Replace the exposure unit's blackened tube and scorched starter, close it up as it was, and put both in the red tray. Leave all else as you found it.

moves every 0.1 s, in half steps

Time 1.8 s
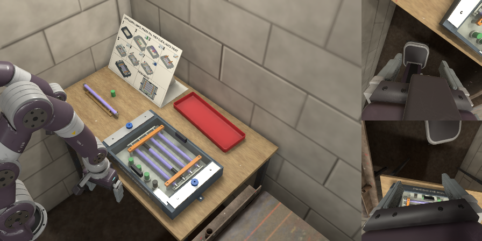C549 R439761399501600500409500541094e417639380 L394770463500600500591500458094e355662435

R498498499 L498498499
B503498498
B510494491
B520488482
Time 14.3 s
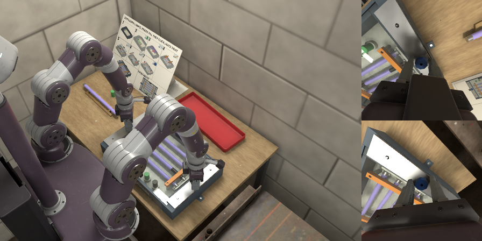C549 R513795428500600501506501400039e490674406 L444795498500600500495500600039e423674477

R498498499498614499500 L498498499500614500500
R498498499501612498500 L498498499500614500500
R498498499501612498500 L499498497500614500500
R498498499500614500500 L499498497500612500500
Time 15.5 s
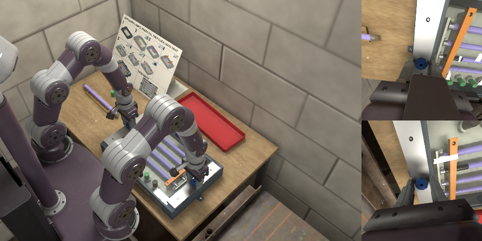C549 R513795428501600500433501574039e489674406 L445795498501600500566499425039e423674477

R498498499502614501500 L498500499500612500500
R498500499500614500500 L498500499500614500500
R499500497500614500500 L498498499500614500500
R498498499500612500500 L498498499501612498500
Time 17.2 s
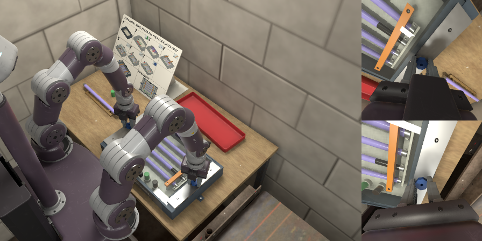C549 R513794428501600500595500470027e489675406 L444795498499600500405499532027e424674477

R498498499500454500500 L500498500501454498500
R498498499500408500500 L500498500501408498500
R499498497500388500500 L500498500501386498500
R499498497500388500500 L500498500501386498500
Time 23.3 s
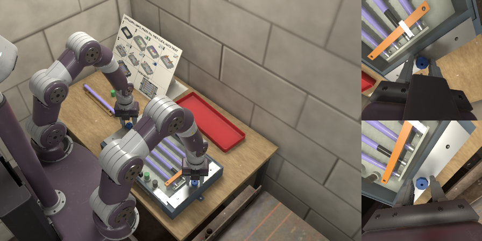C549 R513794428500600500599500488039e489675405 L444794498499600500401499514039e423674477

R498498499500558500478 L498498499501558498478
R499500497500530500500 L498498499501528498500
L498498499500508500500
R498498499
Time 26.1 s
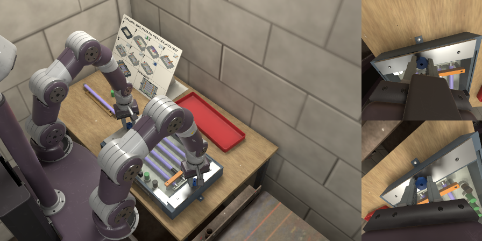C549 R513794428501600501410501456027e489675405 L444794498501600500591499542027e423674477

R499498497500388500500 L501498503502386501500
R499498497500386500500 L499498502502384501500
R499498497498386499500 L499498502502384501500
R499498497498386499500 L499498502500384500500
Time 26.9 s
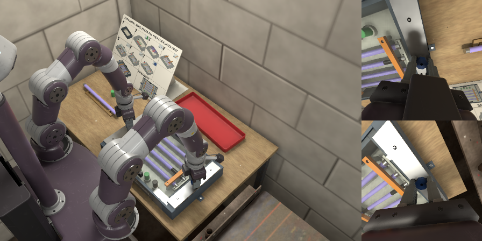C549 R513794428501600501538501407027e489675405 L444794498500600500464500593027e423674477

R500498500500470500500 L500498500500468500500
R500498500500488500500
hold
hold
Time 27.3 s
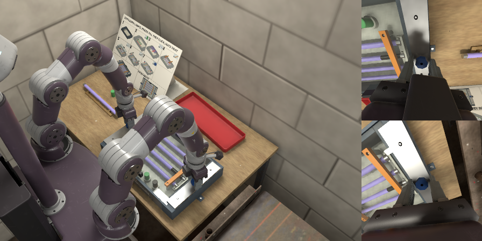C549 R513794428500600501546500411039e489675405 L445794498500600500455500589039e423674477

hold
hold
R499498497500546500500 L498500499500546500500
R499498497500592500500 L498500499500592500500
R498498499500614500500 L498498499500612500500
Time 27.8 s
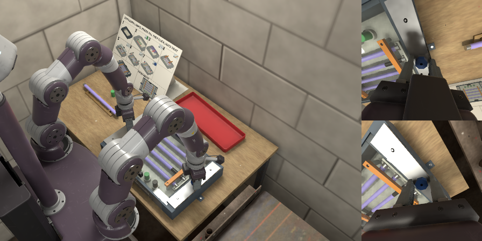C549 R513794428500600501517501401039e489675405 L445794498500600500485500599039e423674477

R498498499501616498500 L498498499500614500500
R498498499498614499500 L498498499500614500500
R498498499500614500500 L498498499500614500500
R498500499500614500500 L498498499500614500500
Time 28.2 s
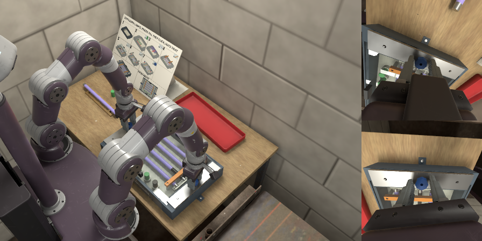C549 R513794428501600501438501421039e489675405 L445794498500600501563499578039e423674477

R498500499500614500500 L499498497500614500500
R498498499500614500500 L499498497500614500500
R498498499500614500500 L498498499498614499500
R498498499500612500500 L497500498498614499500
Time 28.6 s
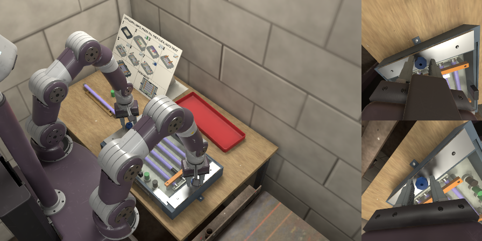C549 R513794428501600500400501493039e489675405 L445794498501600500600499506039e423674477

R498498499500614500500 L498500499500614500500
R498498499500614500500 L498498499500614500500
R499498497500614500500 L498498499500614500500
R499498497500614500500 L498498499500614500500
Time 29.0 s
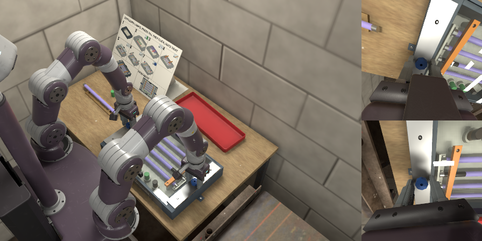C549 R513794428501600500420501560039e489675405 L444794498501600500579499439039e422674477

R498498499501614498500 L498498499500614500500
R498500499501614498500 L498498499500614500500
R498500499500614500500 L498498499500614500500
R498498499500614500500 L498498499500614500500
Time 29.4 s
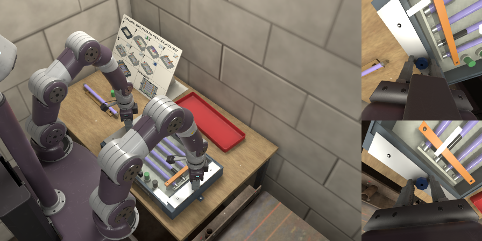C549 R513794428501600500500500600039e489675405 L444794498500600499498499400039e422674477

R498498499500614500500 L498498499500614500500
R498498499500614500500 L498498499501614498500
R498498499500610500500 L499498497501610498500
R498498499501586498500 L498500499500586500500
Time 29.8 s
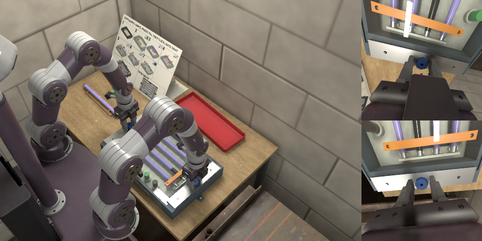C549 R513794428500600500566500575039e489675405 L444794498500600500432500426039e422674477

R498498499501558498478 L498500499500558500478
R498500499500530500500 L498498499500530500500
hold
hold
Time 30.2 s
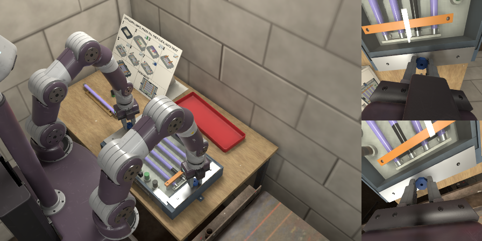C549 R513794428500600500589500546028e489675405 L444794498500600500410499456027e423674477

hold
hold
hold
R498498499500454500500 L500498500500454500500
R498498499500408500500 L500498500500408500500
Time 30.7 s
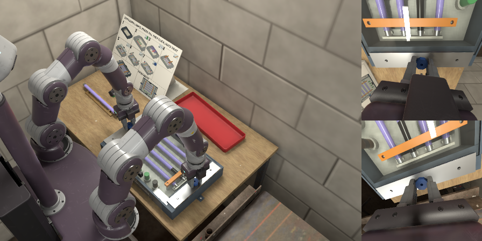C549 R513794428501600500577499564028e489675405 L444794498500600499422499438027e423674477

R498498499500386500500 L500498500500386500500
R498498499500386500500 L500498500502384501500
R498498499500386500500 L500498500502384501500
R498498499500386500500 L500498500500386500500
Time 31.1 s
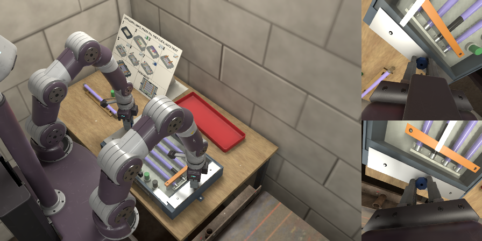C549 R513794428501600500505500600028e488675405 L444794498500600499493499400027e422674477

R498498499499386502500 L500498500500384500500
R498498499499386502500 L500498500500384500500
R498498499500386500500 L500498500500386500500
R498498499500386500500 L500498500500384500500
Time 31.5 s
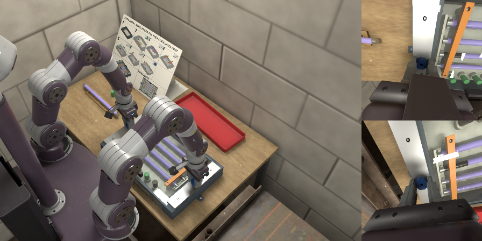C549 R513794428501600500430501571028e488675405 L444794498501600500568499427027e422674477

R498498499500386500500 L500498500500384500500
R498498499500386500500 L500498500500386500500
R498498499500386500500 L500498500500384500500
R498498499500386500500 L500498500500384500500
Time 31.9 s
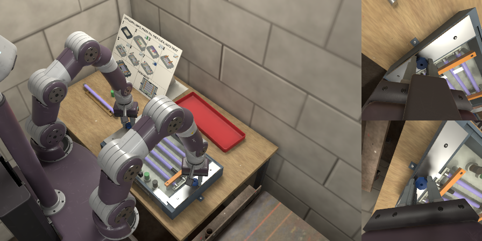C549 R513794428501600501400501507028e488675405 L444794498501600500600499491027e422674477

R498498499500386500500 L500498500500386500500
R498498499500386500500 L500498500500384500500
R498498499500386500500 L500498500500384500500
R498498499498386499500 L500498500500384500500
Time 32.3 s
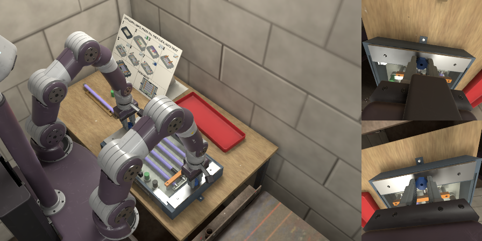C549 R513794428501600501434501425028e489675405 L444794498501600500567499574027e422674476

R498498499498386499500 L500498500500384500500
R498498499500386500500 L500498500500384500500
R498498499499384502500e499500497 L500498500500384500500e507498504
R498498499500390500500 L500498500500390500500
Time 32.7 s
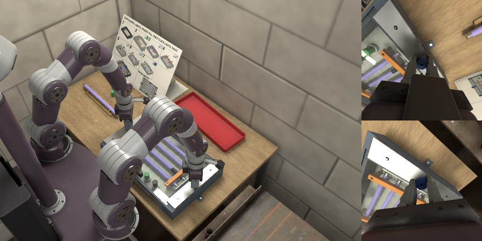C549 R513794428501600501511501401027e488675405 L444794498500600501491499600027e423674477

R498500499500414500500 L500498500500412500500
R498500499500442500511 L500498500500440500512
R498500499500470500500 L500498500500470500500
hold
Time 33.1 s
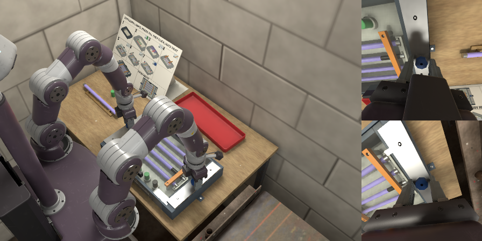C549 R513794428501600501546500411038e488675405 L445794498500600501456499590039e423674477

L498498499500498500500
hold
hold
R498498499500546500500 L499498497500546500500
R498498499500592500500 L499498497500592500500
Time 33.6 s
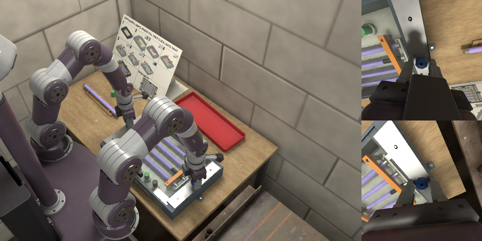C549 R513794428501600501526501403038e488675405 L445794498500600501475499597039e423673477

R499498497500612500500 L498500499500612500500
R499498497500614500500 L498500499500614500500
R498498499500614500500 L498498499500614500500
R498498499500614500500 L498498499500614500500
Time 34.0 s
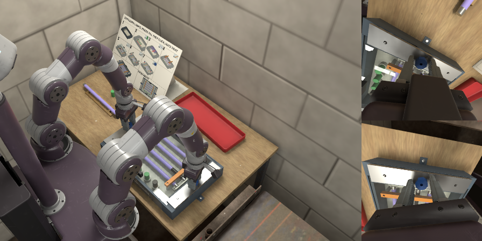C549 R513794428501600501447501415038e488675405 L445794498500600501554499584039e423673477

R498498499498614499500 L498498499500614500500
R500498500498614499500 L498498499500616500500
R500498500500614500500 L498498499500614500500
R498498499501614498500 L498498499500614500500
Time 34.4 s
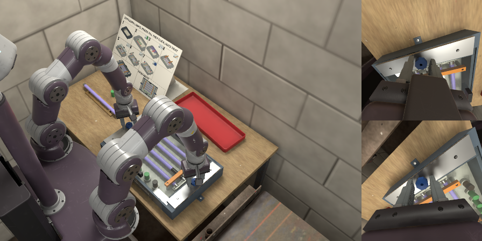C549 R513794428501600500404501472038e488675405 L444794498501600501596499526039e423673477

R497498498501614498500 L499498497500612500500
R498500499500614500500 L499498497500614500500
R498500499500614500500 L498500499500614500500
R499498497500614500500 L498500499499614502500
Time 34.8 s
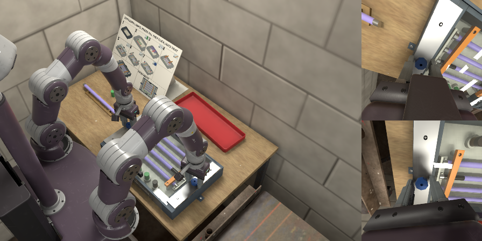C549 R513794428501600500420501560038e488675405 L445794498501600500579499439039e423674477

R498498499500614500500 L498498499499614502500
R498498499500614500500 L498498499500614500500
R498498499501614498500 L498498499501614498500
R498498499501614498500 L498498499500614500500
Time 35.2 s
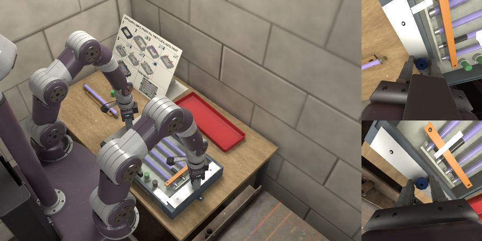C549 R513794428501600500490500599038e488675405 L445794498500600500509499400039e423674477

R498498499503614499500 L498498499500614500500
R498498499502614501500 L498498499500614500500
R498498499500614500500 L498498499500614500500
R498498499500608500500 L498498499500610500500
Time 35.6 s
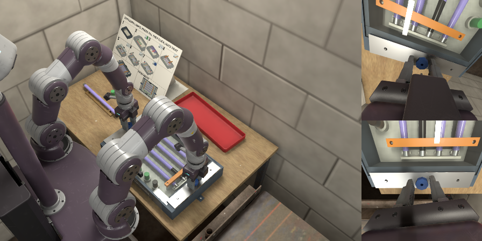C549 R513794428500600500566500575038e488675405 L444794498500600499433499426039e423674477

R498500499501586498500 L498500499500586500500
R499500497500558500478 L498500499501558498478
R498498499500530500500 L498498499501530498500
hold
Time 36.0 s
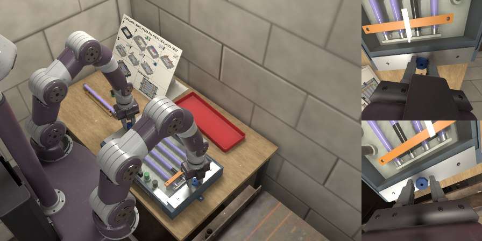C549 R513794428500600500589500546038e488675405 L444794498500600500410500456027e423674477

hold
hold
hold
hold
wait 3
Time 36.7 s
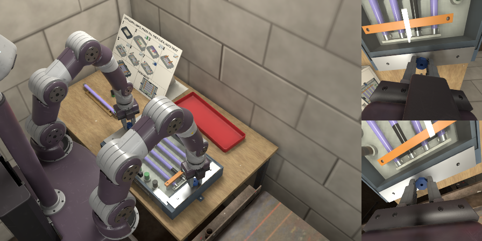C549 R513794428501600500589499546028e488675405 L444794498500600500410500456027e423674477

R499498497500452500500 L500498500500452500500
R499498497500404500500 L500498500500402500500
R499498497500382500500 L500498500500380500500
R499498497500380500500 L500498500500378500500
